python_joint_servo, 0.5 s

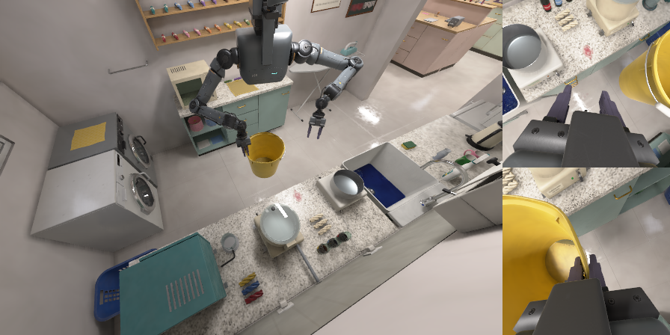R joints 26 45 -46 115 -68 -53 122, 447 -190 1122, 42 11 -90, 3 -99 -10, 14. L joints 49 73 -65 128 -53 -30 104, 446 269 1218, 48 -20 -85, -40 -91 -1, 54. Torso joints 722. Base. Camera 1184 -240 2045, -56 6 -83, 15 99 -3
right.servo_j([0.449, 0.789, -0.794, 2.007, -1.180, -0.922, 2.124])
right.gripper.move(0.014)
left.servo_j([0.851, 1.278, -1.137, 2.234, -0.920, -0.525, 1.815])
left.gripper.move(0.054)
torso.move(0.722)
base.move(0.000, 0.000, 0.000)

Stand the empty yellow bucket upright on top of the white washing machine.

right.servo_j([0.444, 0.797, -0.787, 2.011, -1.169, -0.901, 2.119])
right.gripper.move(0.000)
left.servo_j([0.851, 1.279, -1.137, 2.234, -0.919, -0.526, 1.814])
base.move(0.076, -0.142, -0.156)
